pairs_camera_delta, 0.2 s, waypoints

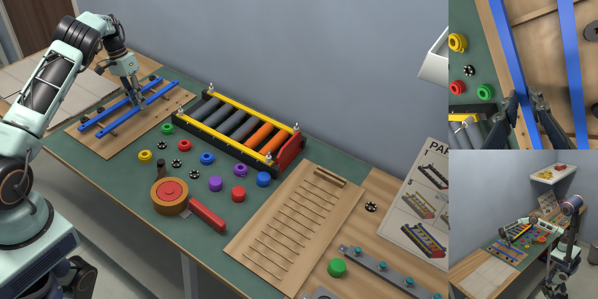R -305 -164 1385, 25 81 53, -77 -16 62, 21. Base. Camera 924, 2 -71 -70

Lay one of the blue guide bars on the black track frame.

position x=+24 y=-19 z=-22 rotation rx=+0.1 ry=-4.8 rz=-3.0 grip=-21 | base forward=+0 left=+0 turn_left=+0.0
